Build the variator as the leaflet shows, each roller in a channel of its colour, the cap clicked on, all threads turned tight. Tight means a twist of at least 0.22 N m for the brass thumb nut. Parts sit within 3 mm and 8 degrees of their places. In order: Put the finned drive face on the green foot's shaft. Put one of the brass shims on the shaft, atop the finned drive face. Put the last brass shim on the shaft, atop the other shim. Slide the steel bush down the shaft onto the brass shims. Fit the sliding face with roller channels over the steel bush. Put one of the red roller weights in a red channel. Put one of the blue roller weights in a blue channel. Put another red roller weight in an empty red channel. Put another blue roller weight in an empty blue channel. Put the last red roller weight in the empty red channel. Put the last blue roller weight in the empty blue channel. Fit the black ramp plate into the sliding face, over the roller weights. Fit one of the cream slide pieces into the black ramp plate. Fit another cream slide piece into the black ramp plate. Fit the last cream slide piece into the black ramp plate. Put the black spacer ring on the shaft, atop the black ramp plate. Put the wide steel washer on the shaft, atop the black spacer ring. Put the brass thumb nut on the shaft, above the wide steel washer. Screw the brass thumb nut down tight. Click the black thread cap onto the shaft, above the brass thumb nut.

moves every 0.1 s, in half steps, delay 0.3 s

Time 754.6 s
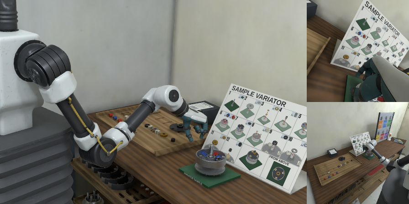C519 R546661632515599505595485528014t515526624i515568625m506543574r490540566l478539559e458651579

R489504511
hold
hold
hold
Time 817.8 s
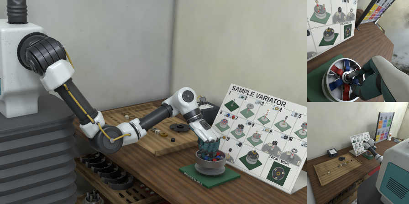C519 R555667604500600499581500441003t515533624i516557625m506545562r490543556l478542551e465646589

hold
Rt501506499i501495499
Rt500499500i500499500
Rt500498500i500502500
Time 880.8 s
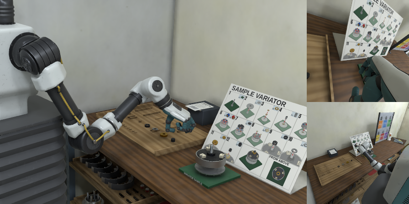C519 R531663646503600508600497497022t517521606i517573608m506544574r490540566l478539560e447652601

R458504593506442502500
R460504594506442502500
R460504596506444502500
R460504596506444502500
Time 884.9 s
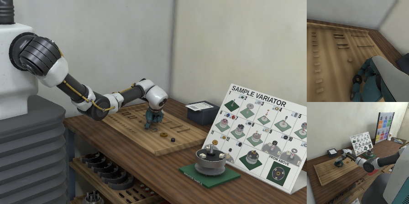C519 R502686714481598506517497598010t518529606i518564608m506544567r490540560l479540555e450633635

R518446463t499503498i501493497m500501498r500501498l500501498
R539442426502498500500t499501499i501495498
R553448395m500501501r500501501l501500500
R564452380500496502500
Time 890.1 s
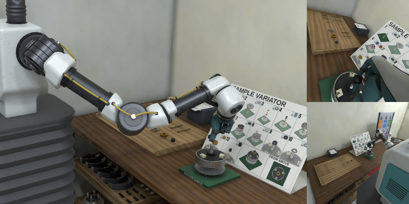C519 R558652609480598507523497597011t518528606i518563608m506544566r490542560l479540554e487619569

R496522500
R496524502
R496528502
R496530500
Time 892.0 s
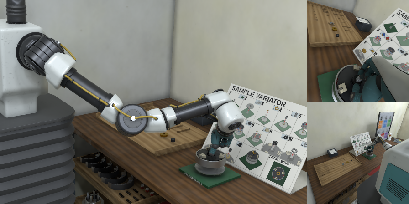C519 R559666609480598507523497597011t518528606i518563608m506544566r490542560l479540554e487622572

Rt499493500i499508499m500500502r500499502l500500501
Ri499506499m500500505r500500502l500499503
Rt499499499m500500506r500500502l500499504
Rm500500505r500500502l500499504
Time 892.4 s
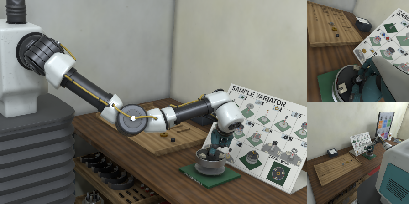C519 R559666609480598507523497597016t518525607i517567608m506544566r490542560l479540554e487622572

Rt500502500i500499500r500500502l500500502
Rr500500502l501500502
Rm500500501r500500502
hold
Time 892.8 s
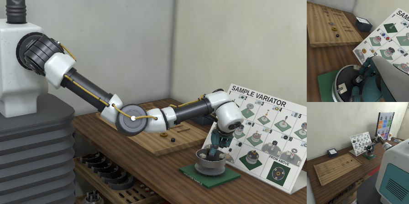C519 R559666609480598507523497597020t517522606i517572608m506544573r490542563l478539558e487622572

Rr500499501
hold
Rr500499501
R496490500
R496470502
R491450509500498500500
R477446539500494498500
R459456571500488498500t500498500i500502500
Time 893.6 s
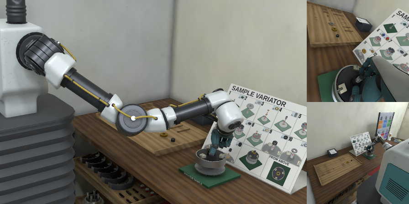C519 R559665609480598507523497597019t517523606i517571608m506544574r490540566l479539560e487622572

R445480603500482498500
R438498616498480498500
R436508622498478498500
R434510622500478498500
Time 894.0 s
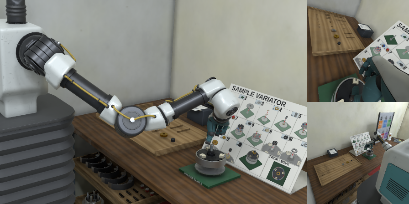C519 R554656618481598506518497598020t517522606i517572608m506544574r490540566l479539560e486623573

R434512622500478498500
R434512620500478498500
R434512622500478498500
R434512622500478496500
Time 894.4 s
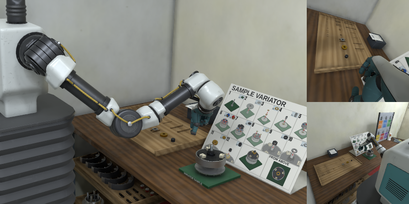C519 R540659645482598503501498600022t517521606i517573608m506544574r490540566l479539560e480632592

R434512622500478496500
R436512620500480496500
R436512620500480498500
R436514620500480498500
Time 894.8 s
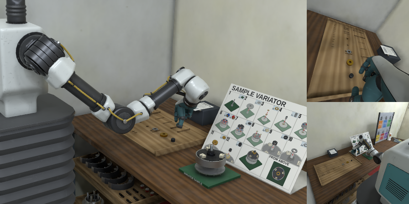C519 R529662666483599500488498599022t517521606i517573608m506544574r490540566l479539560e475634607

R436520616502480496500
R443530606502480496500
R459538571
R477542539500494498500
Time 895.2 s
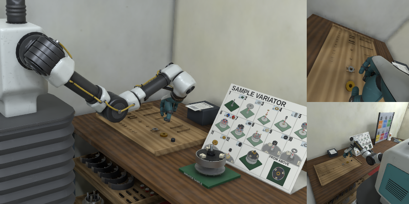C519 R517665689485599498474498597022t517521606i517573608m506544574r490540566l479539560e467631626

R491530511
hold
R498498500
hold
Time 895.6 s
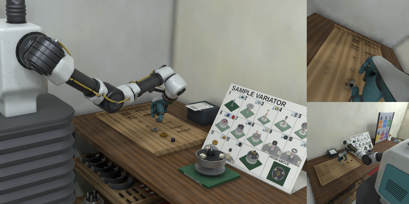C519 R510673702486599497466498594022t517521606i517573608m506544574r490540566l479539560e463625636

hold
hold
hold
R498498500
hold
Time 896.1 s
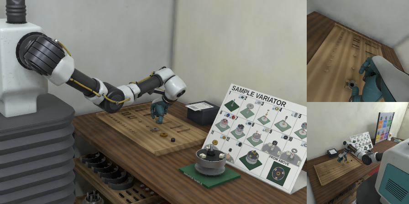C519 R510674702486599498466498594022t517521606i517573608m506544574r490540566l479539560e463625636

hold
hold
R498518500500498500500
R500540502
R500552500
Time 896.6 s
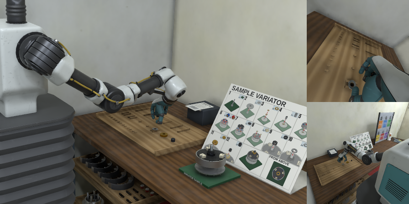C519 R510674702486599498466498594022t517521606i517573608m506544574r490540566l479539560e463625636

R500544500
R498526500
R496508502
hold
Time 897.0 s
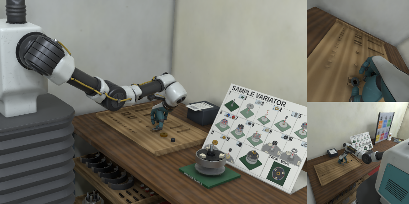C519 R510682702486599497466498594022t517521606i517573608m506544574r490540566l479539560e465624636

Rt500505500i501495500
Ri500495500
Ri500495500
Rt500502500i500495500
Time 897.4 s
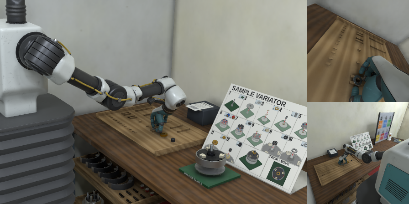C519 R510684702486599497466498594022t517521606i517572608m506544574r490540566l479539560e465623637

Ri501495500
Rt500502500i501495500
Rt500503500i500497500
Rt500501499i500499499
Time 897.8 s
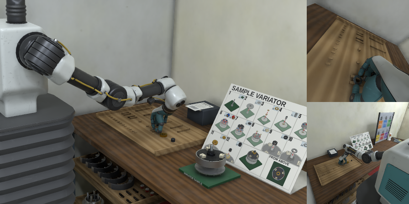C519 R510685702486599497466498594013t517526607i517566608m506544574r490540566l479539560e465623637

Rt500503498i500496498m500500498r500500498l500500498
Rt500505498i501494497m500500497r500500497l500500497
Rm500500497r500500497
Rt500503499i501495498m500500497r500500497l501500497
Rt500502499m500500497r500500497
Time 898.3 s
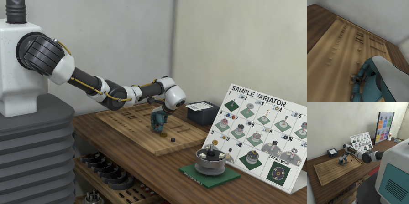C519 R510685702486599498466498594011t517528606i518564608m506544573r490540565l479539559e465623637

Rm500500497l500501498
Rm500500497r500501498
hold
R500486496
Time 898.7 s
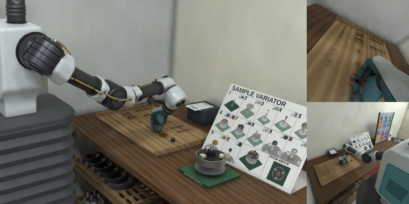C519 R510684702486599498466498594010t517529606i518564608m506544569r490540561l479539555e465623637

R505468488500502500500
R516450463500506500500t500502499i501494498
R531444432500512500500
R547444403500518500500
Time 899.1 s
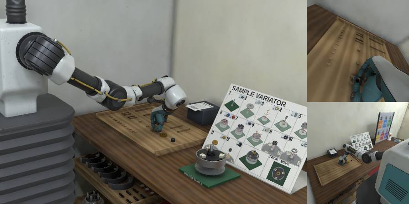C519 R510683702486599497465498594009t517529606i518563608m506544567r490541560l479540554e465623637

R556448387500520500500
R558452384500520500500
R558454382500520502500
R558454384500520502500
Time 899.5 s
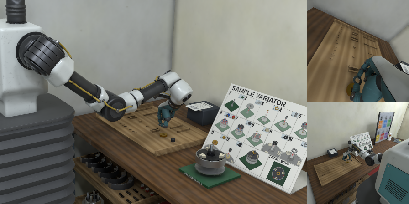C519 R518673688486599499474497597009t518529607i518563608m506544567r490541560l479540554e465631628

R558456384500520500500
R558454384500522500500
R556454381500522500500
R556454383500520500500
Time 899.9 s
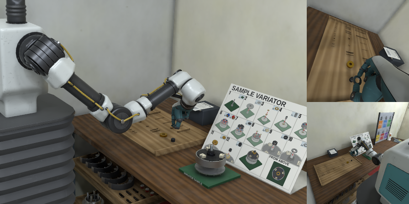C519 R530664665486599501488497599009t518529607i518563608m506544567r490541560l479540554e472635611

R556454383500520500500
R558454386500520502500
R558454384500522502500
R556460385498522500500
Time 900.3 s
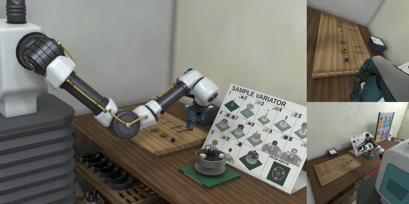C519 R542656642487599503502497600009t518529607i518563608m506544567r490541560l479540554e479633591

R551472393500520500500
R540492416500514500500
R524516447500508500500
R507526478498504498500
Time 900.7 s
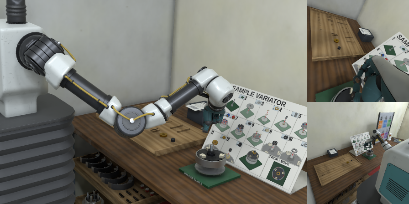C519 R554649619487599505517497599009t518529607i518563608m506544567r490541560l479540554e485624574

hold
R498502500
hold
hold
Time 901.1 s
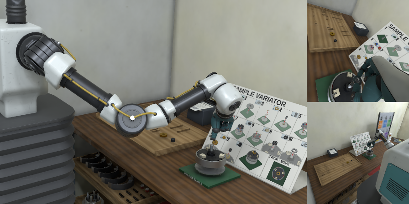C519 R559652609487599506522497597009t518529607i518563608m506544567r490541560l479540554e487620568

R496512500
R494528500
R494532500
R496524500
R496520500
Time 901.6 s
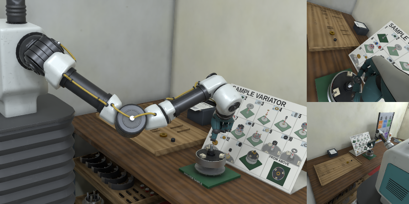C519 R560653609487599505522498597009t518529607i518563608m506544567r490541560l479540554e486621568

R496520500
R496520500
R498520500
R498514500
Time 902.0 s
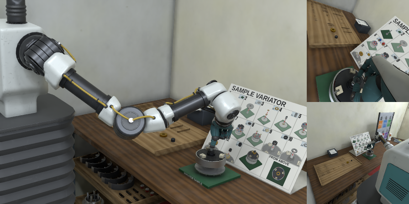C519 R559659609487599505522498597009t518529607i518563608m506544567r490541560l479540554e485623568

hold
R496496502
hold
hold
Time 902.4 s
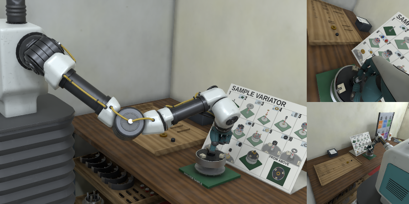C519 R559664609487599505523498597009t518529607i518563608m506544567r490541560l479540554e485624569

Rt500501500i500497499
R498494500t499500500i500499500
Rt500498500i500502500
Rt500495501i500505500
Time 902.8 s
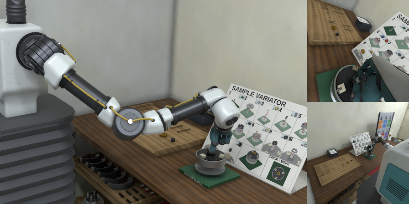C519 R559664609487599505523498597009t518529607i518563608m506544567r490541560l479540554e485624569

Rt499493500i499509499m500500502r500500502l500500501
Rm500500505r500499504l500499502
Ri499504500m500500506r500499505l500499504
Rt500500499r500499503l501499503
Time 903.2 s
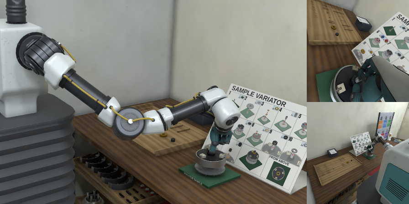C519 R559663609487599505522498597014t517526607i518567608m506544567r490541560l479540554e485624569

Ri500499500m500500503r500500502
Rl500500501
Rr500500501l500500501
hold
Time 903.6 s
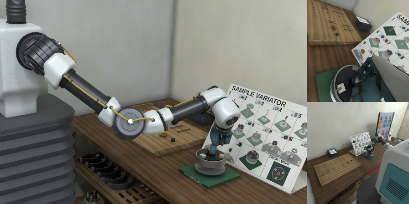C519 R559663609487599505522498597021t517522606i517572608m506544573r490540565l479539558e485624569

hold
R494476504
R489456511500498500500
R477456541500496498500
R461472574500492498500t499496501i499505500
R447494601500488498500t499495501
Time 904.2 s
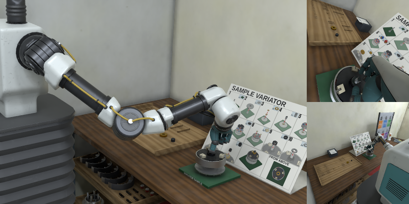C519 R559661610487599505522498597020t517522606i517571608m506544574r490540566l479539559e485624569

R442506614500488496500t500496500
R438514620498486496500
R438516620498486496500
R438516620500486496500
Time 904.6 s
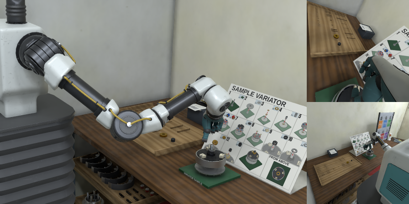C519 R552657624489599505517497599026t516518607i516576608m506544574r490540566l479539559e483627573

R440516618500488494500
R440516618500488494500
R440516620500486494500
R438516620500486496500
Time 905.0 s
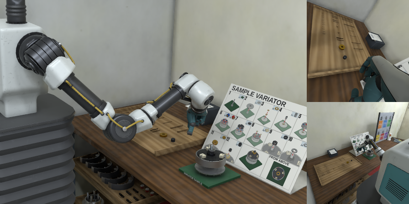C519 R538662650491600503506497600027t517517606i516576608m506544574r490540566l479539559e474637594

R440516618500486496500
R442524612500488496500
R447532601500488494500
R461542568500492496500
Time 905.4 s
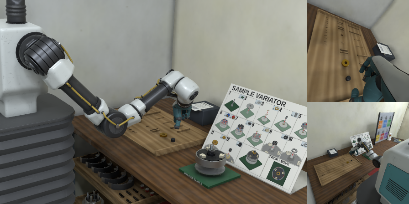C519 R527666674494600503497497600027t517517606i516576608m506544574r490540566l479539559e465639614

R478544537
R491532511
hold
hold
